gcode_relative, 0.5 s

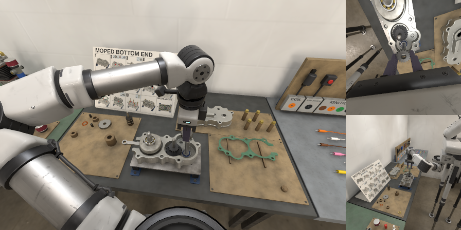R 559 1 1004, -1 0 -100, 100 -7 -1, 33. Base. Camera 250 9 1388, 70 8 -71, 12 -99 0

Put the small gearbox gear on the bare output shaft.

G91 G1 X-0.9 Y-3.6 Z-15.5 A0.2 B0.1 C-0.5 S0.3
